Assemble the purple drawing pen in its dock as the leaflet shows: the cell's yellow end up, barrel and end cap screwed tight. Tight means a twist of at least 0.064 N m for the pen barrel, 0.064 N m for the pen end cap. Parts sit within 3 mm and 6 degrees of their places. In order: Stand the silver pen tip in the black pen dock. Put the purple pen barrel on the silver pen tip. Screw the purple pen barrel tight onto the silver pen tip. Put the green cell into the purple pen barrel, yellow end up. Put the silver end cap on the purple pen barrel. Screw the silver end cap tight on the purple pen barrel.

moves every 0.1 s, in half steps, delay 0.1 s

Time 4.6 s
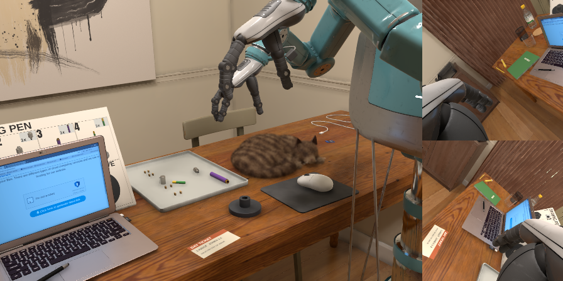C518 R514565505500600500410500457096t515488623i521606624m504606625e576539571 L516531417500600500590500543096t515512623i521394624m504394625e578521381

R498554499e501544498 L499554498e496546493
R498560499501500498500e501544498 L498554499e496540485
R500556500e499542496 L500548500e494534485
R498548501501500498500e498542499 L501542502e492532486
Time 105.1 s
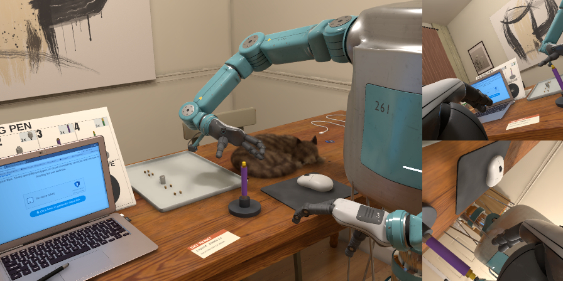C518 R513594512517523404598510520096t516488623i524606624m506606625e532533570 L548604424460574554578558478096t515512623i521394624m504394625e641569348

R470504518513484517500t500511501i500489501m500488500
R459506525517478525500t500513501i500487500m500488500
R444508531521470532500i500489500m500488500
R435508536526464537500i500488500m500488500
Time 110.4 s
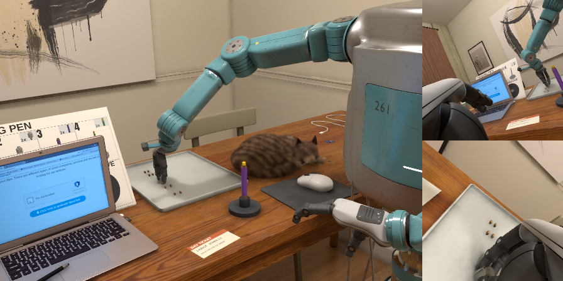C518 R454625551500600500462500593008t515534624i524556626m506559625e517534553 L549604424460574554578558478096t515512623i521394624m504394625e641569348

R500492500i499494498
R500486500
R500482500
R499478498t501509497
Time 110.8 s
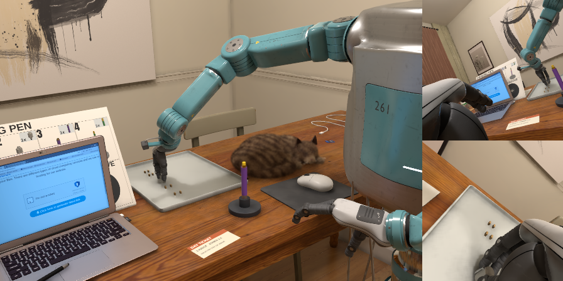C518 R454623551500600500462500593008t515534625i524556626m507558625e518533554 L548604424460574554578558478096t515512623i521394624m504394625e641569348

R500476500
R500484500
hold
hold
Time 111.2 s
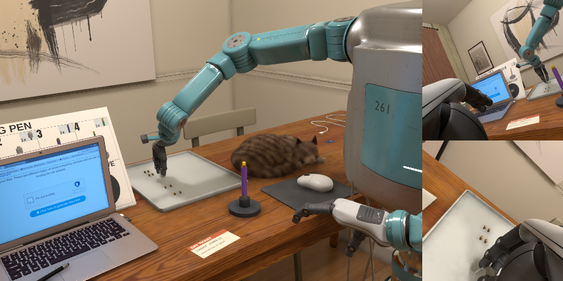C518 R454619551500600500462500593008t515534624i524556626m507558625e518531555 L549604424460574554578558478096t515512623i521394624m504394625e641569348

hold
R500484500
R505470497
R525466479501502502500
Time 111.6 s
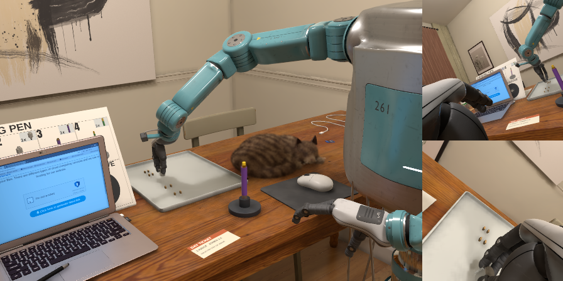C518 R454617551500600500462500593008t515534624i524556626m507558625e519531556 L548604424460574554578558478096t515512623i521394624m504394625e641569348

R548470461503504503500
R569474441503506503500
R585474428503508503500t502511497
R590470425502508501500i498493498m499495498
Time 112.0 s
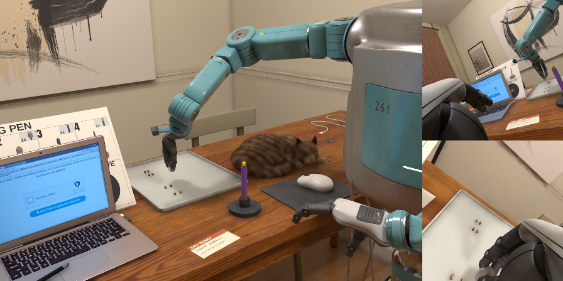C518 R465611541497600502465497594008t515534624i524556626m507558625e521527560 L548604424460574554578558478096t515512623i521394624m504394625e641569348

R590462425502506499500
R588454425499504498500t502511497e495486495
R587450428499504496500i498493497m500496498e488484487
R589450429499504496500e481486476
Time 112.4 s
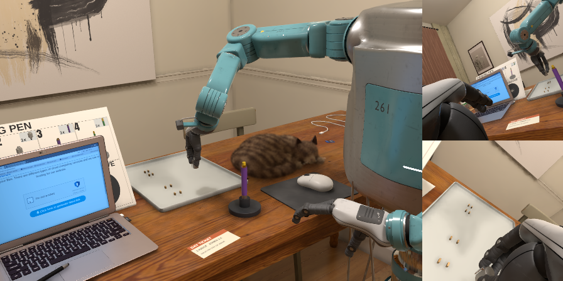C518 R484602526496600502469497595008t515534624i524556626m506558625e522526561 L548604424460574554578558478096t515512623i521394624m504394625e641569348

R590456427e477496467
R592466424500502500500e465488447
R592472426501502502500e456470427
R580468444501504502500e462456425
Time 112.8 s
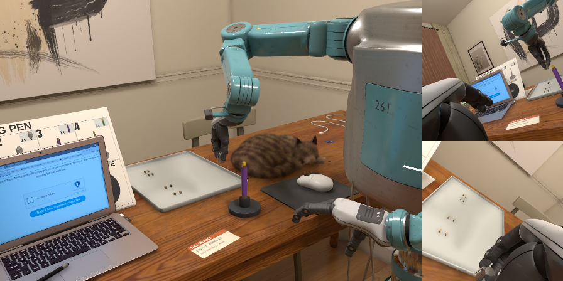C518 R503593510495600502471497596008t515534624i524556626m506558625e517523554 L548604424460574554578558478096t515512623i521394624m504394625e641569348

R561464463500506500500e475452444
R541478481499508498500e487468464
R523498492499508496500e493482481
R510512497
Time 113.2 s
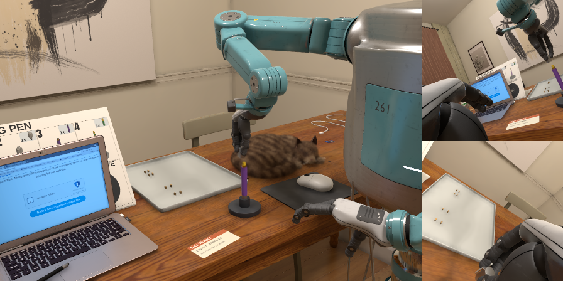C518 R515587504494600502475497597008t515534624i524556626m506558625e511515542 L549604424460574554578558478096t515512623i521394624m504394625e641569348

R501516498
hold
R500504500
hold
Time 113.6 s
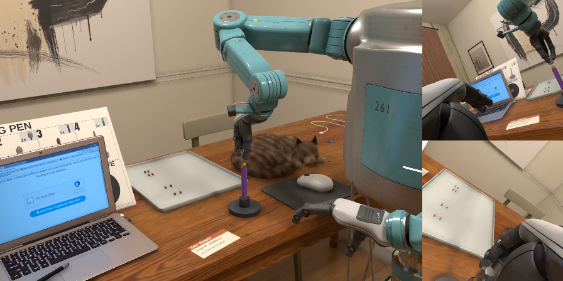C518 R516590503495600502476497597008t515534624i524556626m506558625e510515540 L548604424460574554578558478096t515512623i521394624m504394625e641569348

hold
R500500500498500501500
R500502500
R500502500498500501500
R500506500
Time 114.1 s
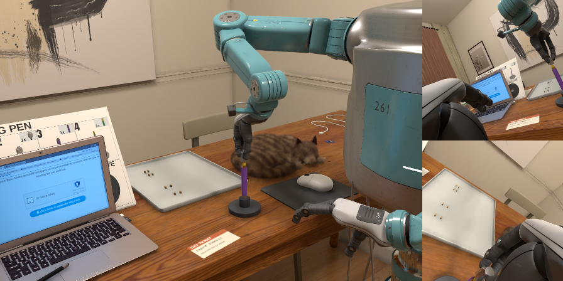C518 R516590503495600501476498597008t515534624i524556626m506558625e510515541 L548604424460574554578558478096t515512623i521394624m504394625e641569348

R500510500
R500512500
R500510500
R498508501
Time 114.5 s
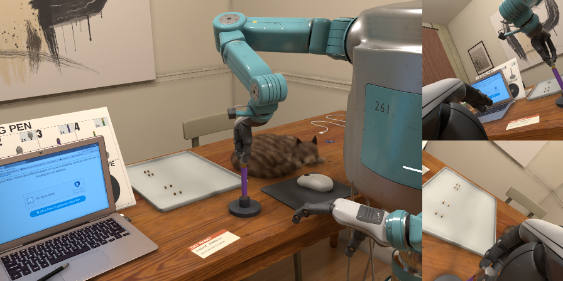C518 R516592503495600501476498597008t515534624i524556626m506558625e510516540 L548604424460574554578558478096t515512623i521394624m504394625e641569348

R498506501
R500504500
hold
R500502500
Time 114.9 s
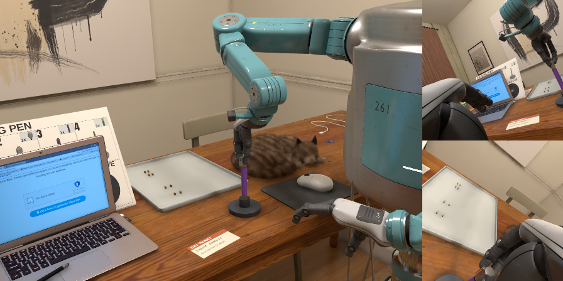C518 R515593503495600501476498597008t515534624i524556626m506558625e510517540 L548604424460574554578558478096t515512623i521394624m504394625e641569348

hold
hold
R500500500498500494500t502513496i499492497m500496498
R498502501497504490500t502515495m500495498
R498502501498530492500
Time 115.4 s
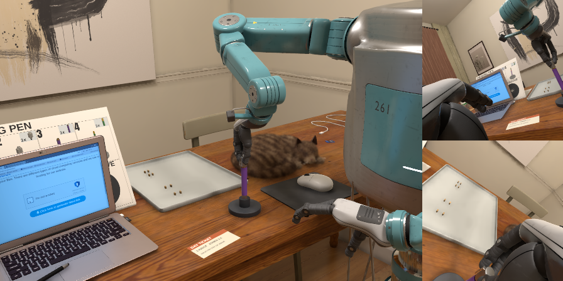C518 R515593503497600500476499597007t515534624i524556626m506558625e510517541 L548604424460574554578558478096t515512623i521394624m504394625e641569348

R500502500499560496500i498492497
R500502500499588498500m499494497e501504504
R500502500500608500500
R500502500500618500500
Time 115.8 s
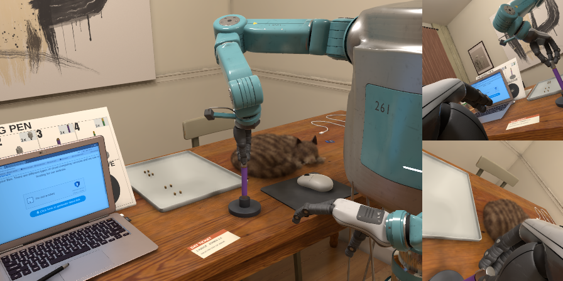C518 R515593503500600500525501597007t514535624i525555625m506558625e511518542 L549604424460574554578558478096t515512623i521394624m504394625e641569348

R501502502500618500500
R501502502500618500500e522506546
R500502500500620500500
R500502500498620501500
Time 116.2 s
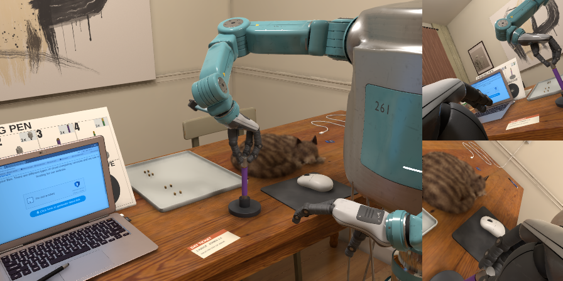C518 R516594503499600500590500543006t514535624i525555625m505558624e514520549 L549604424460574554578558478096t515512623i521394624m504394625e641569348

R501502502498618501500
R501502502498618501500
R500502500500618500500
R502502499500620500500t504514496m500494498
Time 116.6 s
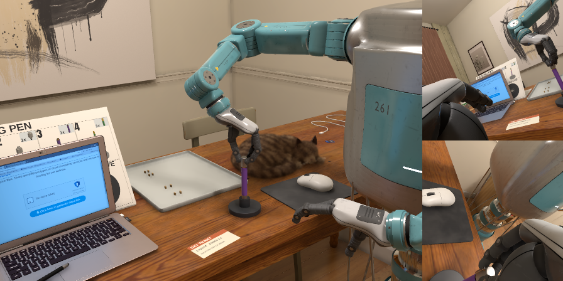C518 R515594503499600501591501458006t514535624i525555625m505558624e524522564 L549604424460574554578558478096t515512623i521394624m504394625e641569347

R502502499498620501500
R500502500498618501500
R500502500498614501500t503511497i498494498m500495498
R500502500499598502500t501504499i499498499m500498499
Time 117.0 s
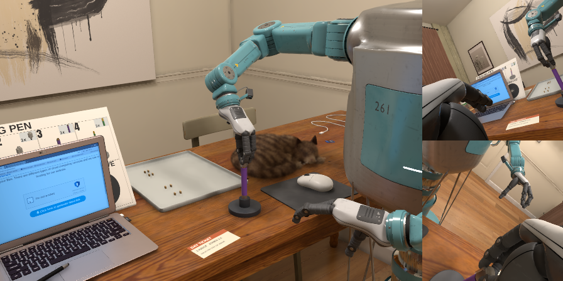C518 R515594503500600501526501403006t514535624i525555625m506558625e542524579 L549604424460574554578558478096t515512623i521394624m504394625e641569347

R502502499499576502500t500499500i500501500m500501500e558506524 Le500498500
R502502499498544501500t500499500i500501500m500502500
Rt500498500i500502500m500502500
R500502500500502500500t500498500i500503500m500502500
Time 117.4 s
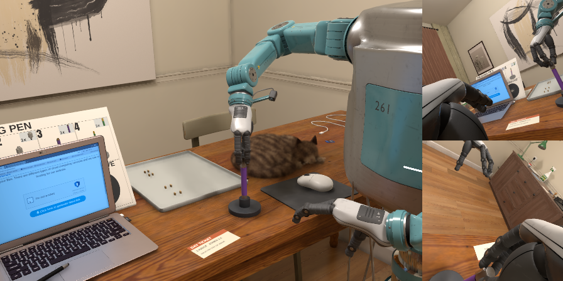C518 R516594503500600500479500402010t513533625i525556625m506560625e554525585 L549604424460574554578558478096t515512623i521394624m504394625e641569347

Rt501495500i500508500m500506500
Rt501490500i500514500m500511500
Rm500509500
Rt501494500i499507500m501505500
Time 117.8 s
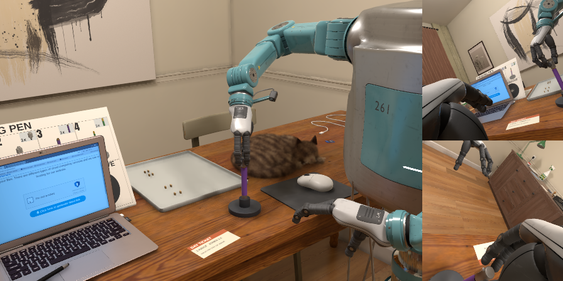C518 R516594503500600500479500402026t514526625i525566625m506568625e555525585 L548604424460574554578558478096t515512623i521394624m504394625e641569347

hold
hold
R500500500500480500500
R501500502500454500500
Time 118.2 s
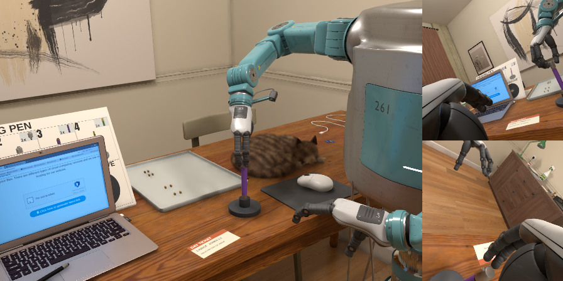C518 R516594503500600500481500402033t515523625i524571625m507570625e555525585 L549604424460574554578558478096t515512623i521394624m504394625e641569347

R499500502500426500500
R498500501500404500500
R498498499500392500500
R499500498500388500500
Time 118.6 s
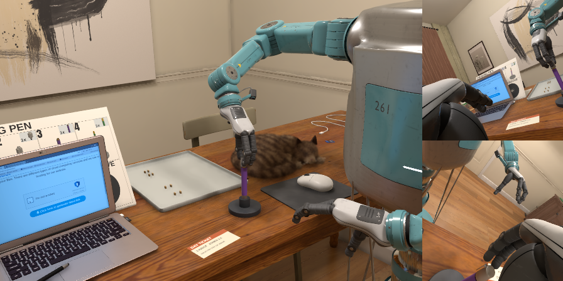C518 R515594504500600500538500407033t515522625i524571625m507570625e545524581 L548604424460574554578558478096t515512623i521394624m504394625e641569347

R499500498500388500500e412486434
R499500498502390499500
R498498499502390501500
R499500498502388501500
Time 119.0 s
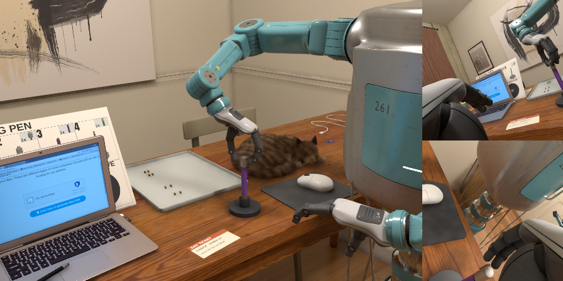C518 R515593503500600499593500464033t515522625i524571625m507570625e527522567 L548604424460574554578558478096t515512623i521394624m504394625e641569347

R500502500502388499500
R500502500502390499500e455492431
R499500498501390502500
R499498498501390502500t500502500i500499500m500499500
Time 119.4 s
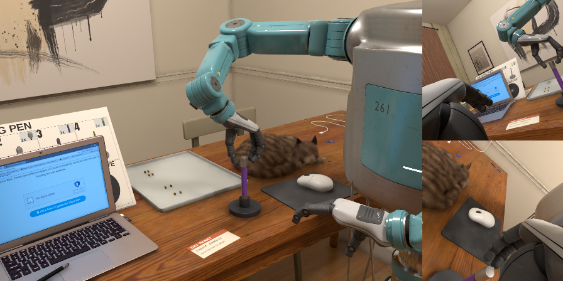C518 R515594503500600500590500544033t515522625i524571625m507570625e516521552 L548604424460574554578558478096t515512623i521394624m504394625e641569347

R500500500500390500500t500506500i500495500m500496500e479492452
R502500499502392499500
R502500499501404502500t500506500i500495500m500496500
R500502500500422500500t500505500i500495500m500495500
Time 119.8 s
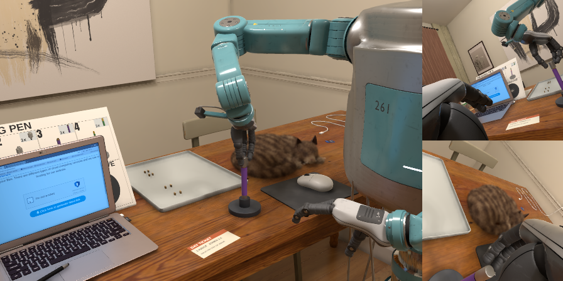C518 R516593503500600500531500595024t515527625i524566625m507567625e511519542 L548604424460574554578558478096t515512623i521394624m504394625e641569348

R500502500500450500500t500505500i500495500
R500500500t500504500i500495500m500495500
Rt500505500i500495500m500495500
Rt500505500i500495500m500495500
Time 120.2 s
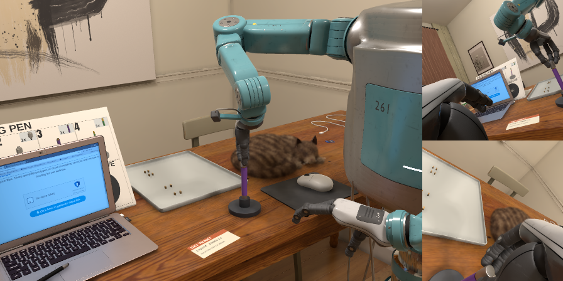C518 R515594503500600500501500600013t515533625i524561625m507562625e510518541 L548604424460574554578558478096t515512623i521394624m504394625e641569348

Rt500505500i500495500m500495500
Rt500503499i500498500m500499500
R500500500500520500500t501509497i499497498m499497498
R500502500500548500500t501514495i499495497m499495497e501498502
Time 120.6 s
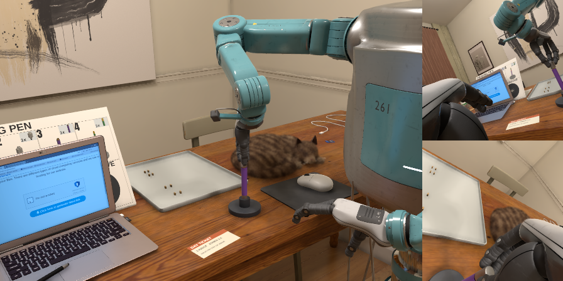C518 R516593503500600500503500600010t515534625i524558626m507559626e510518541 L549604424460574554578558478096t515512623i521394624m504394625e641569348

R500502500500576500500t502515494i498493497m499494496
R498500501500598500500t502515495m500493497
R499500502500610500500t502514495
R498500501498612501500t502513496i499492498
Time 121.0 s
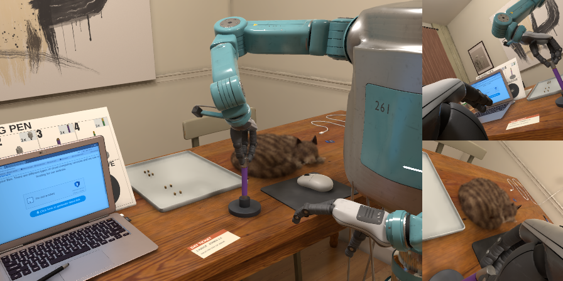C518 R515594503500600500559500580007t515536624i524558625m506559625e511519543 L548604424460574554578558478096t515512623i521394624m504394625e641569348

R500500500498612501500e529506555
R500500500500612500500
R501500502500612500500
R501500502498612501500
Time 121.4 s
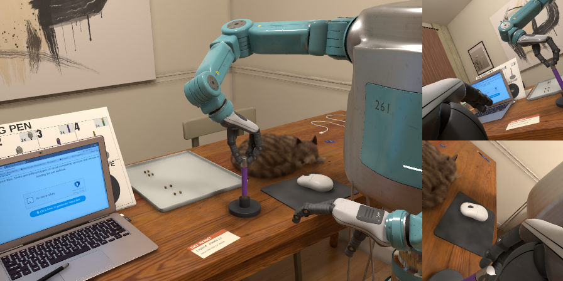C518 R515594503500600500599500510007t514536624i524557625m506559625e517521554 L548604424460574554578558478096t515512623i521394624m504394625e641569348

R501500502498614501500
R501500502500614500500
R501502502500612500500
R501502502498612501500
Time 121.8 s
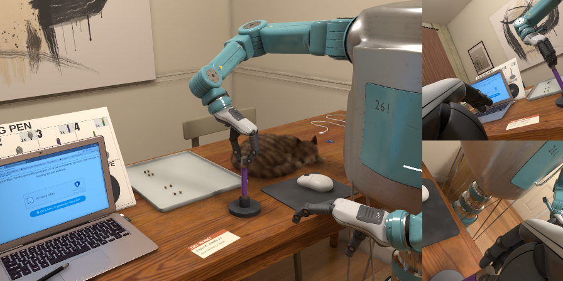C518 R515594503500600501574501433007t514536624i524557625m507559625e530523570 L548604424460574554578558478096t515512623i521394624m504394625e641569348

R501502502498610501500t503514495
R502502501498608501500e589508547
R502500499498596501500t502507498i499497499m500497499
R502500499501580502500t500499500i500501500m500501500e558508524 Le499500498
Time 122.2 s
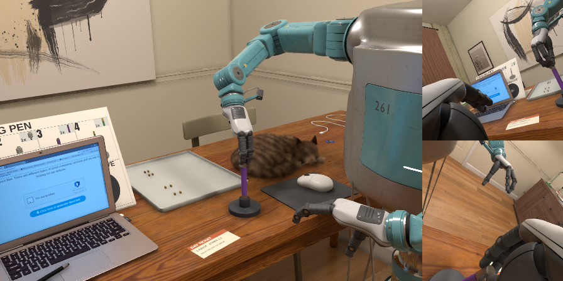C518 R515594504500600500503500400007t514536624i524557625m507559625e548524582 L549604424460574554578558478096t515512623i521394624m504394625e641569347

R502500499501554502500t500499500
R501500498498524501500t500498500i500502500m500502500
Rt500498500i500502500m500502500
Rt500497500i500504500m500503500
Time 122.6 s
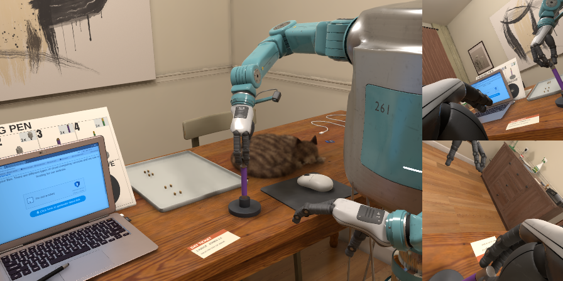C518 R516594503500600500471500404012t514533624i525559626m507561625e556525586 L549604424460574554578558478096t515512623i521394624m504394625e640569347

Rt501492500i500510500m500509500
Rt501490500i499511500m500509500
Rt501492500
hold
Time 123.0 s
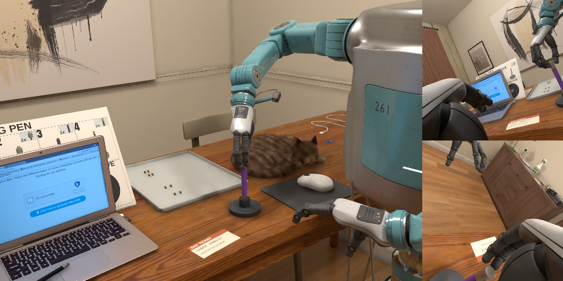C518 R516594503500600500471500404029t515525624i524569626m507569625e556525586 L549604424460574554578558478096t515512623i521394624m504394625e640569347

Ri500501500
R500500500500478500500
R500500500500450500500
R498500501500424500500
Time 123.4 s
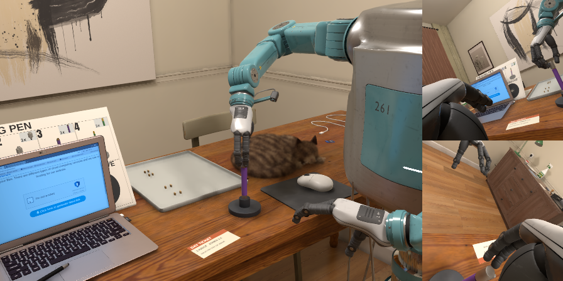C518 R516594503500600500482500402033t515523624i524571626m507571625e555524585 L549604424460574554578558478096t515512623i521394624m504394625e640569347

R498500501500406500500
R498498499500396500500
R499500498500392500500
R499500498500390500500e408488433
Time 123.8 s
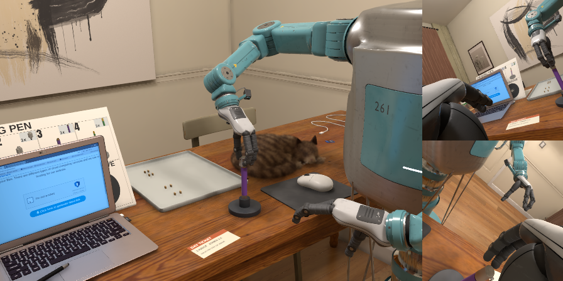C518 R515594504500600500549500413033t515523624i524571626m507571625e542524579 L548604424460574554578558478096t515512623i521394624m504394625e640569347

R499500498502388499500
R498498499502388501500
R500502500502388501500
R500502500502390501500
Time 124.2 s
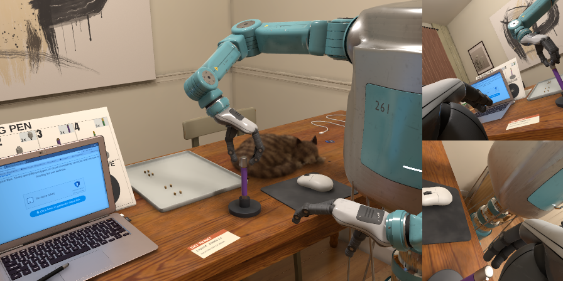C518 R515593503500600499597500475033t515523624i524571626m507571625e525522565 L548604424460574554578558478096t515512623i521394624m504394625e641569347

R500500500502390499500e450490426
R499500498502390499500
R499500498501390502500t500501500i500498500m500499500
R502500499501390502500t500505500i500494500m500495500
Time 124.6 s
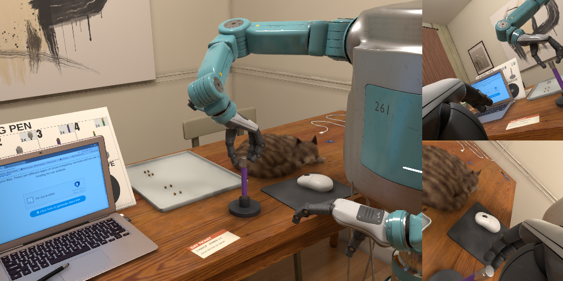C518 R515594503500600500584500554033t515523624i524571626m507571625e514520550 L548604424460574554578558478096t515512623i521394624m504394625e641569347

R502500501500390500500e483490459
R500502500502402499500t500505500i500494500m500495500
R499500498501422502500t500504500i500494500m500495500
R502500499500452500500t500504500i500494500m500495500
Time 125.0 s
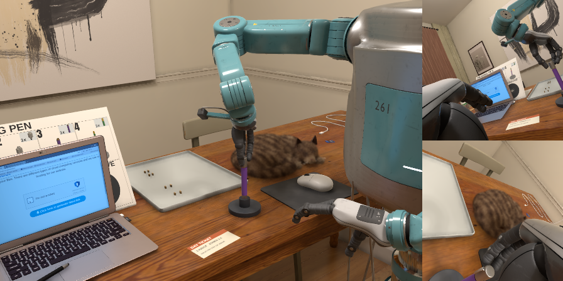C518 R515594503500600500525500597022t515528624i524564626m507566625e511519542 L549604424460574554578558478096t515512623i521394624m504394625e641569347

R500500500500480500500t500504500i500494500m500495500
Rt500504500i500494500m500495500
Rt500504500i500494500m500495500
Rt500505500i500493500m500495500
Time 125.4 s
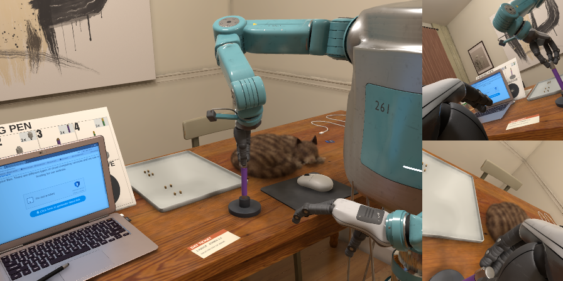C518 R515594503500600500510500600012t515532624i524558626m507560625e510519541 L548604424460574554578558478096t515512623i521394624m504394625e641569347

Rt500500499i500499499m500494500
R500500500500520500500t500505498i499496498m500498498
R500502500500546500500t501511496i498495497m499497497
R500502500500576500500t502515496m499497497
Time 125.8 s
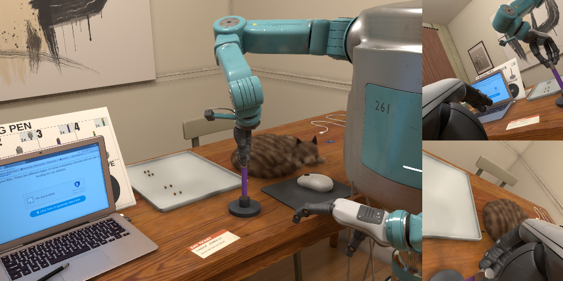C518 R515594503500600500520500598009t514531624i524555625m507557625e510519541 L549604424460574554578558478096t515512623i521394624m504394625e641569347

R500500500500596500500t502512497e510504524
R498500501500606500500i499495498m500495498
R498500501498610501500t503512497i499493498m500494498
R501500502498610501500t503514496m500493497
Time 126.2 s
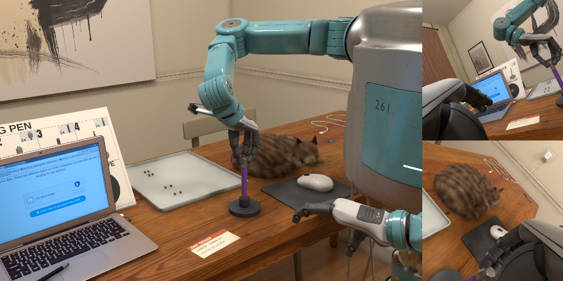C518 R515594503500600500579500562008t514534624i524555625m506558625e512520546 L548604424460574554578558478096t515512623i521394624m504394625e641568348

R501500502500610500500
R499500502500610500500i498493497e544502567
R499500502498610501500
R500500500498608501500
